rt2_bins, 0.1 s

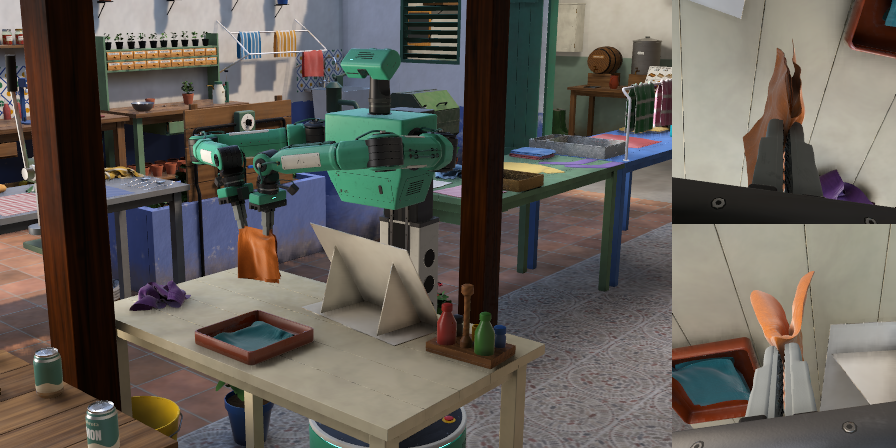R 547 -156 256, 0 24 -97, -100 4 1, 3. L 552 -42 255, -1 -6 -100, 100 -4 -1, 3. Base. Camera 2340 1735 887, -74 -63 -24, -64 77 -1

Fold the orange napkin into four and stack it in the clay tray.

0 128 129 128 128 128 128 242 128 129 128 128 128 128 243 138 145 128
